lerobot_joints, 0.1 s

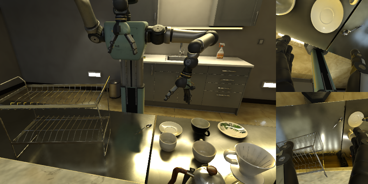R joints 140 3 -103 99 -70 47 100, 406 67 1341, 0 0 -100, 0 100 0, 126, tips 0 -75 145, 23 74 147, 0 74 147, -23 74 147. L joints 52 87 -59 120 -75 4 -121, 392 395 1060, 6 -22 -97, 44 -87 22, 126, tips 0 76 145, 23 -74 147, 0 -74 147, -23 -74 147. Torso joints 892. Camera 1247 319 1477, -90 -17 -41, -19 98 0
{"right_j1.pos": 139.9, "right_j2.pos": 2.6, "right_j3.pos": -102.6, "right_j4.pos": 99.4, "right_j5.pos": -70.1, "right_j6.pos": 47.4, "right_j7.pos": 99.8, "right_grip.pos": 100, "right_thumb_x.pos": 0.0, "right_thumb_y.pos": -75.3, "right_thumb_z.pos": 145.1, "right_index_x.pos": 23.0, "right_index_y.pos": 73.6, "right_index_z.pos": 146.7, "right_middle_x.pos": 0.0, "right_middle_y.pos": 73.6, "right_middle_z.pos": 146.7, "right_ring_x.pos": -23.0, "right_ring_y.pos": 73.6, "right_ring_z.pos": 146.7, "left_j1.pos": 52.2, "left_j2.pos": 87.0, "left_j3.pos": -59.0, "left_j4.pos": 120.2, "left_j5.pos": -75.3, "left_j6.pos": 3.6, "left_j7.pos": -121.5, "left_grip.pos": 100, "left_thumb_x.pos": 0.0, "left_thumb_y.pos": 75.7, "left_thumb_z.pos": 144.9, "left_index_x.pos": 23.0, "left_index_y.pos": -74.1, "left_index_z.pos": 146.5, "left_middle_x.pos": 0.0, "left_middle_y.pos": -74.1, "left_middle_z.pos": 146.5, "left_ring_x.pos": -23.0, "left_ring_y.pos": -74.1, "left_ring_z.pos": 146.5, "t1.pos": 892.2}

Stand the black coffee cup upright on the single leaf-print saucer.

{"right_j1.pos": 139.9, "right_j2.pos": 2.6, "right_j3.pos": -102.7, "right_j4.pos": 99.4, "right_j5.pos": -70.0, "right_j6.pos": 47.4, "right_j7.pos": 99.8, "right_grip.pos": 100, "right_thumb_x.pos": 0.0, "right_thumb_y.pos": -75.3, "right_thumb_z.pos": 145.1, "right_index_x.pos": 23.0, "right_index_y.pos": 73.6, "right_index_z.pos": 146.8, "right_middle_x.pos": 0.0, "right_middle_y.pos": 73.6, "right_middle_z.pos": 146.8, "right_ring_x.pos": -23.0, "right_ring_y.pos": 73.6, "right_ring_z.pos": 146.8, "left_j1.pos": 66.4, "left_j2.pos": 80.9, "left_j3.pos": -77.0, "left_j4.pos": 118.7, "left_j5.pos": -75.8, "left_j6.pos": -2.0, "left_j7.pos": -120.2, "left_grip.pos": 100, "left_thumb_x.pos": 0.0, "left_thumb_y.pos": 75.8, "left_thumb_z.pos": 144.9, "left_index_x.pos": 23.0, "left_index_y.pos": -74.1, "left_index_z.pos": 146.5, "left_middle_x.pos": 0.0, "left_middle_y.pos": -74.1, "left_middle_z.pos": 146.5, "left_ring_x.pos": -23.0, "left_ring_y.pos": -74.1, "left_ring_z.pos": 146.5, "t1.pos": 892.5}
